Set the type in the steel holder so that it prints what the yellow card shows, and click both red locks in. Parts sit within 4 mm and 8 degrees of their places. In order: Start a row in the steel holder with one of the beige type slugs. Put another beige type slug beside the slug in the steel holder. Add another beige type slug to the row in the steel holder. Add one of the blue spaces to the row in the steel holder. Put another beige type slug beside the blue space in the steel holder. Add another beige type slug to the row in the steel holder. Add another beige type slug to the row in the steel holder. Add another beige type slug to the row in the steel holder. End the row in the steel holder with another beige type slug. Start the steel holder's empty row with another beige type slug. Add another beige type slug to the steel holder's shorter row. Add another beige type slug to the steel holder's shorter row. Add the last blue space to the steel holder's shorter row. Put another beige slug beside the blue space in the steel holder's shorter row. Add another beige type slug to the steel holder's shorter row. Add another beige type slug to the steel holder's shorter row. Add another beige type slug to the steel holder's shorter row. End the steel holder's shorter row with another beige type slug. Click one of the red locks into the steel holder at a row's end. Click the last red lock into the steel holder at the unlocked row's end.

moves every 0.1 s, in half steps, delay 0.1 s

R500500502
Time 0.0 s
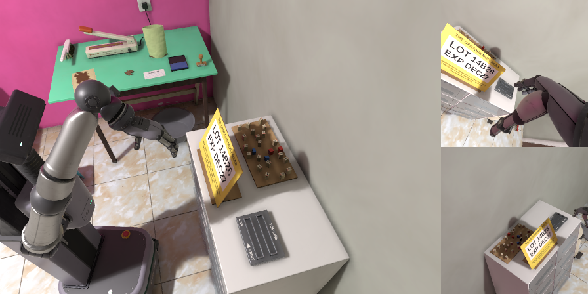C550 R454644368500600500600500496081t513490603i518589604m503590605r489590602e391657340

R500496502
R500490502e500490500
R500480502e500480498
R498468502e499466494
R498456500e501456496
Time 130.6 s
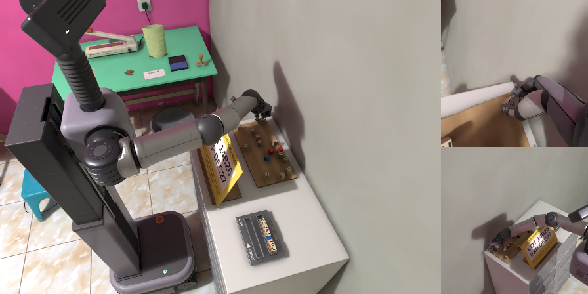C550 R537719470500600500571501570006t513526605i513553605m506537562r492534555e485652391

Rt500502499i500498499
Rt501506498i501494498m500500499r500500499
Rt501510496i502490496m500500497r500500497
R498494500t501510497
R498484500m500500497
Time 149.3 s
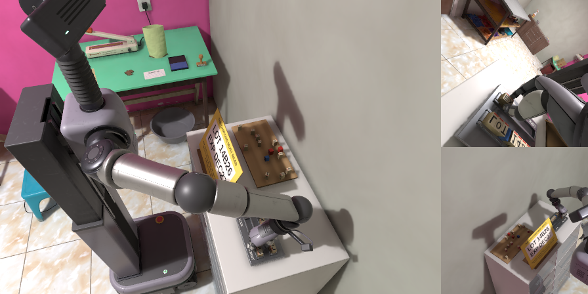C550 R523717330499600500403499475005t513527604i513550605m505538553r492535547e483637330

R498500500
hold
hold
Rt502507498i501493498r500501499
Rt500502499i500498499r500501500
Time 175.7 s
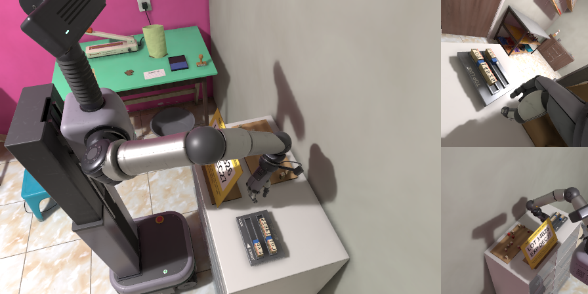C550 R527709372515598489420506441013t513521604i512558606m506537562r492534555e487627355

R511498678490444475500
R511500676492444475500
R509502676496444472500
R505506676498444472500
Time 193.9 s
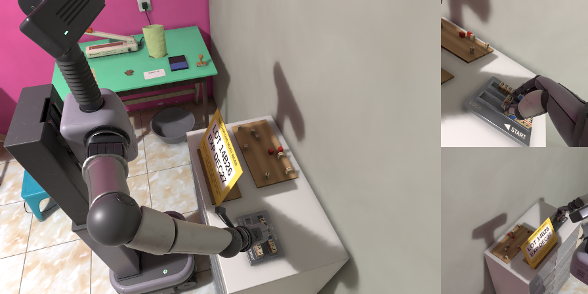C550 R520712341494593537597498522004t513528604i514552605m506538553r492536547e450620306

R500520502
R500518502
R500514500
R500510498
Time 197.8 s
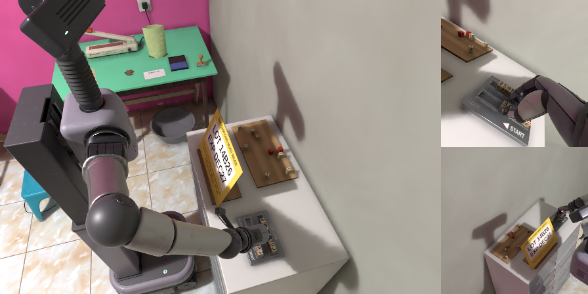C550 R520712340494593537598497522012t513522604i513557606m505537562r492534555e450619306

Re520480524
Re524478528
Re527476534
Re531474539
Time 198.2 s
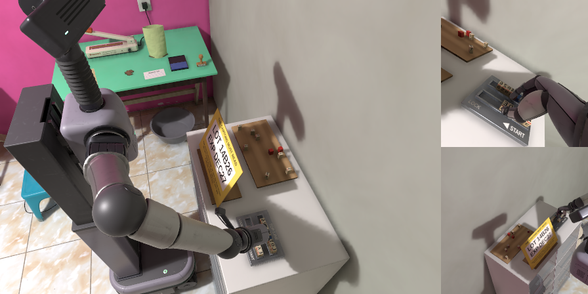C550 R520712340494593537597497522012t513522604i513557606m505537562r492534555e453615311

Re536474547
hold
hold
hold
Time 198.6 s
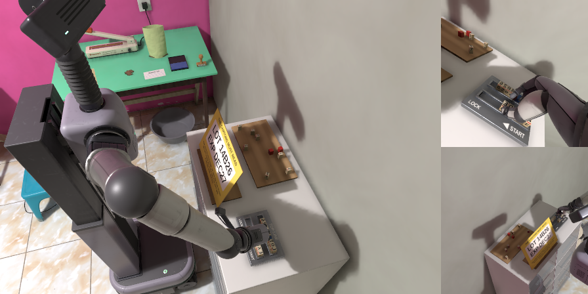C550 R520712340494593537598497522012t513522604i513557606m505537562r492534555e458612316

hold
hold
hold
R501488506
R505476512
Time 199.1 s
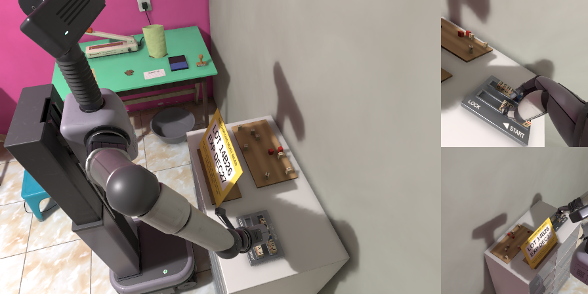C550 R520711340494593537598497522012t513522604i513557606m505537562r492534555e458612317

R512464527498502500500
R522456548496504500500
R533454578492508499500e507468540
R543456603490510499500e511478535
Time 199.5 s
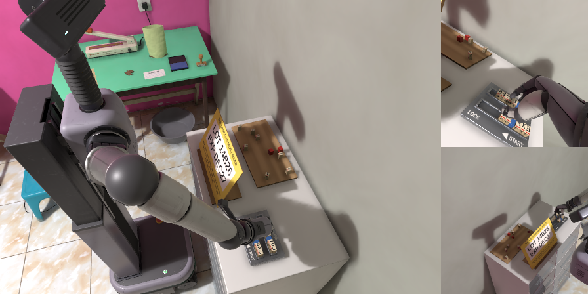C550 R522706345495593536598498521012t513522604i513557606m505537562r492534555e458608320

R545464631486510499500e512510499
R545470651486512499500e521550468
R540472661484514499500e542562478
R536472664484516497500
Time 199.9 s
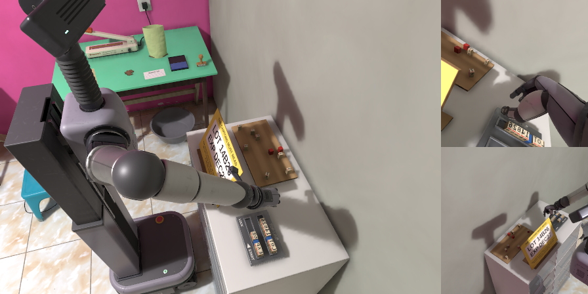C550 R530701369496596528599500514012t513522604i513557606m505537562r492534555e462611321

R530476666484516495500
R523484675484516495500
R511494680484514497500
R501502681486514499500
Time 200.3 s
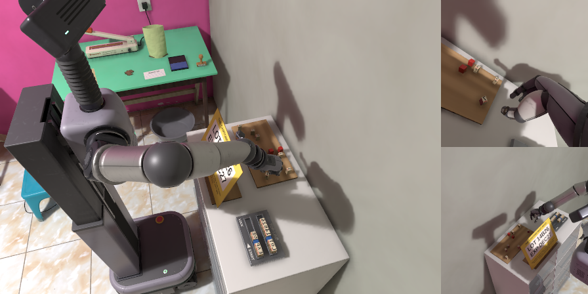C550 R535698392500598519600499506012t513522604i513557606m505537562r492534555e471612331

R489510680486514499500
R481514678486514499500
R473522675484514501500
R464528672484514501500
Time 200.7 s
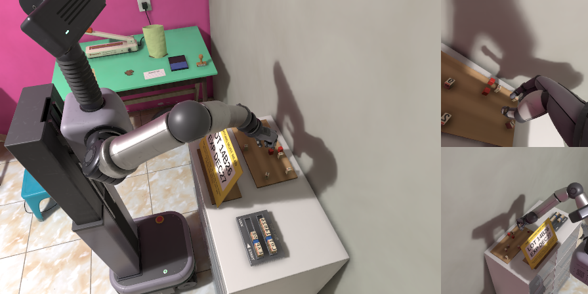C550 R534700420501599510600499498012t513522604i513557606m505537562r492534555e479612359

R459536654486512501500
R459540630488510501500
R462540600492508501500
R470538571
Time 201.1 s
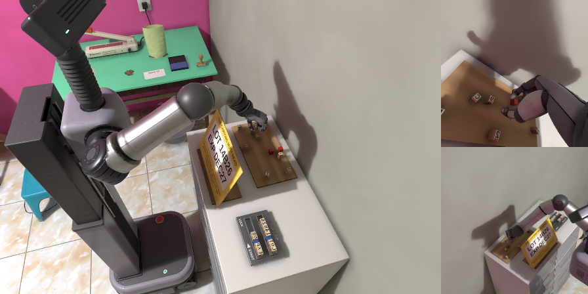C550 R528706445500600501600500491012t513522604i513557606m505537562r492534555e480622388

R480534546498502500500
R486530527498502500500
R491522515
R497516506
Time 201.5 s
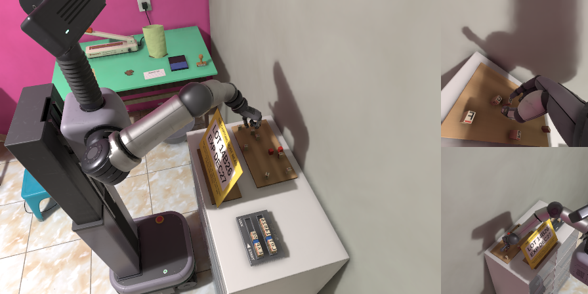C550 R525711451500600500599500489012t513522604i513557606m505537562r492534555e479626393

R496510502
R498506500
hold
hold
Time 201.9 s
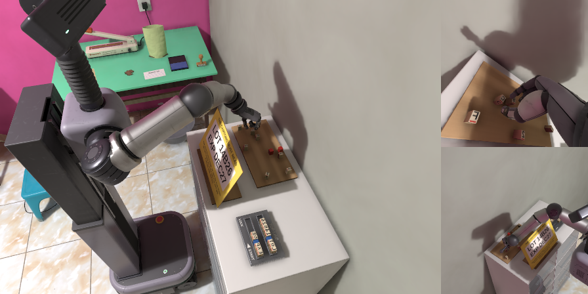C550 R525713452500600500599500489012t513522604i513557606m505537562r492534555e479628395

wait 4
R498498498
hold
hold
hold
R502502504
R507504507
R509510509
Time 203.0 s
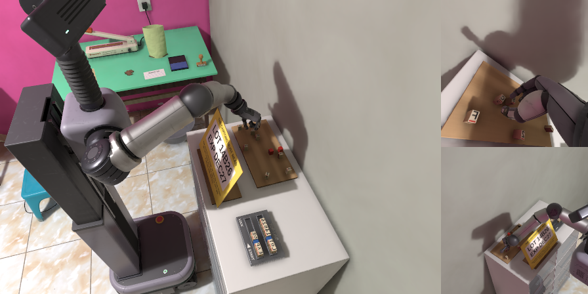C550 R525713452500600500599500489012t513522604i513557606m505537562r492534555e479628394

R509512509
R504516506
R502516504
R500518502
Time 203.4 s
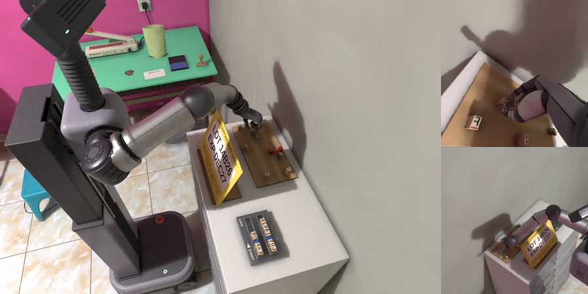C550 R527715453500600500599500489012t513522604i513557606m505537562r492534555e479631396

R500520500
R498516500
R498512500t500504500i501495500
Ri501494500
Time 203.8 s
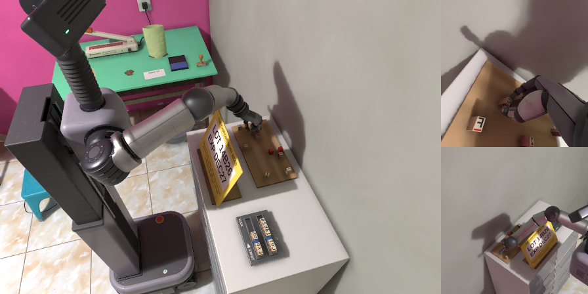C550 R527718453500600500599500489012t513522604i513557606m505537562r492534555e480633397

Rt500504500
Rt499504500i500494500
Rt499500500i500498499
Rt500504499i500494498r500500499
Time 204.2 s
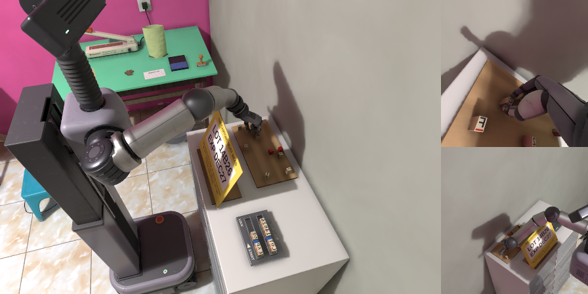C550 R527719453500600500599500489006t513526605i513552606m505537562r492534555e480634397

Rt501509497i501491496m500500497r500500497
Rt501510497i501491497
R498496500t501510497i501491497
R498488500m500500497r500500498
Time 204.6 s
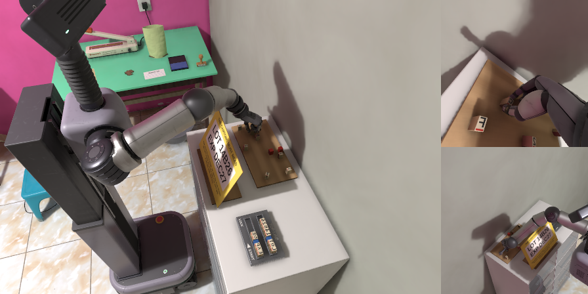C550 R527719453500600500599500489005t513526604i513550605m505537560r492534553e480634397

R498476500r500500498
R500458500m500500497r500500498
R501440494
R511422469500498500500m500500497r500500498
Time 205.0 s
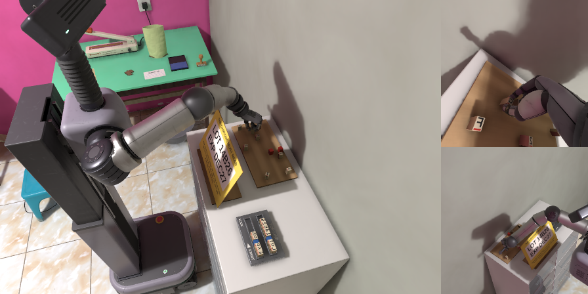C550 R527715453500600500599500489004t513527604i513550605m505537557r492534551e479630395

R523414436500494500500
R533420393500490500500
R536432360500488500500m500500498r500501498
R533448339500486500500
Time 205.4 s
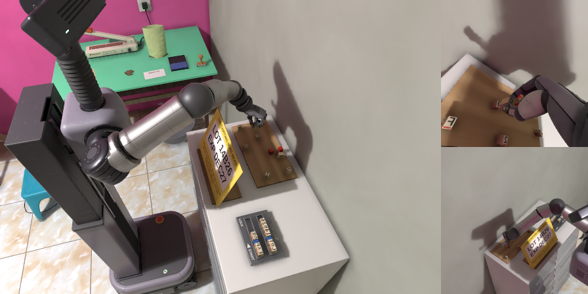C550 R530704445500600500600500492004t513527604i513550605m505537555r492534549e480622386

R526460327500484500500
R515472322500482500500
R507482321500482502500m500501499r499501499
R495490320498482502500
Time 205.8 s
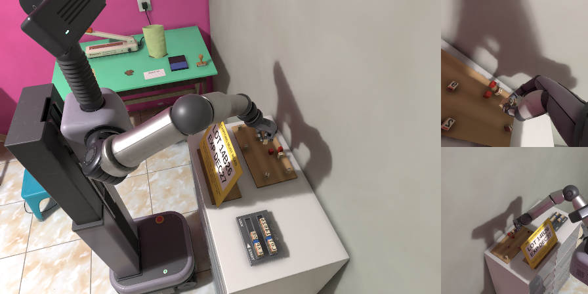C550 R536697418501600500600499500004t513527604i513550605m505537553r492535547e480612362

R485496321498482500500
R473502322500482500500
R463508324500482500500
R453516327500482502500
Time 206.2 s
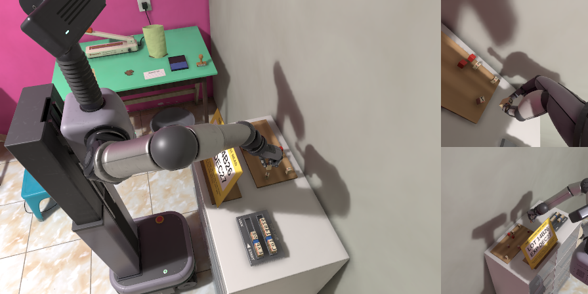C550 R535696388501600500599499510005t513527604i513550605m505538552r491536547e472610336

R446524334498484502500
R442532354498486502500
R444538378500486500500e418520427
R452540408500490500500e441502463
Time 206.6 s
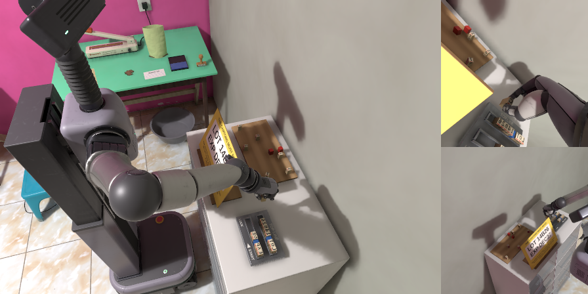C550 R527699360500600500598500520005t513527604i513550605m505538552r491536547e457615313

R462538431498492500500e465490487
R472534454e484494495
R482528471e494500497
R489522485
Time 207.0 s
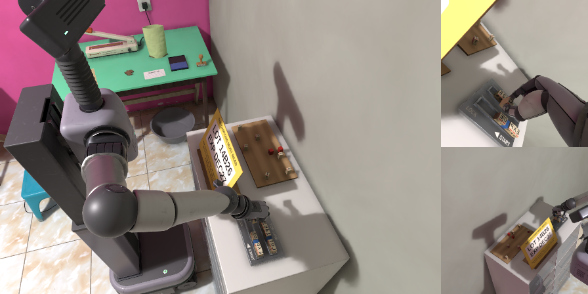C550 R520705347501600500597499525005t513527604i513550605m505538552r491536547e449615308

R493516493
R498510498e506500503
R498506500e509494509
Re507492507
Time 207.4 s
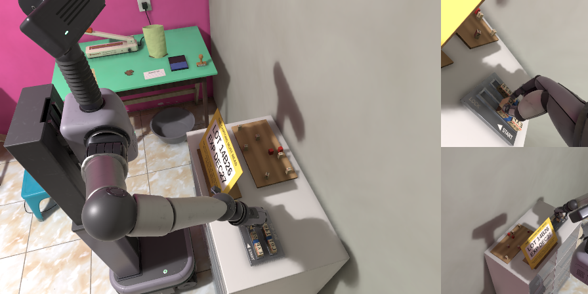C550 R519708345500600500597500525005t513527604i513550605m505538552r491536547e449616307

R500500502
hold
hold
hold
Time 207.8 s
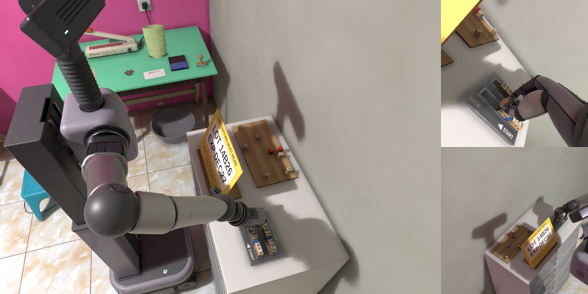C550 R519709345500600500597500525005t513527604i513550605m505538552r491536547e450615308

hold
hold
hold
R500500504
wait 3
R500504502502500500500
R502510502502500502500
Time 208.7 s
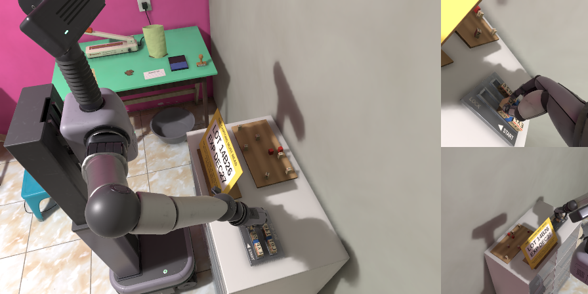C550 R519709345500600500597500525005t513527604i513550605m505538552r491536547e450615308

R502518502
R502524502
R500526502
R498526502
